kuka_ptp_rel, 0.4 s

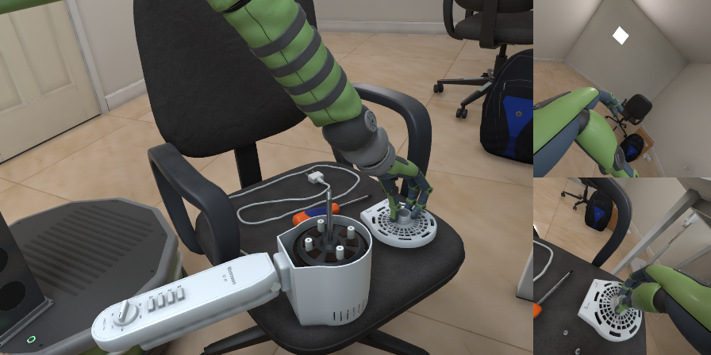R joints 103 86 38 62 60 5 -141, 226 -818 484, 0 1 -100, 82 -57 0, 19, tips 18 52 144, 23 86 144, 7 86 144. L joints -20 51 1 139 -4 -83 55, 533 -87 1014, 38 -88 -27, -92 -36 -12, 118, tips 15 27 141, 23 -110 144, 6 -110 144. Torso joints 525. Camera -432 -980 987, 72 47 -52, 50 -86 -10

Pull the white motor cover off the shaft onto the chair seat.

R: PTP_REL {A1 -0.10, A2 0.05, A3 -0.17, A4 -0.20, A5 -0.14, A6 0.16, A7 0.25}
R: GRIP(3.1)
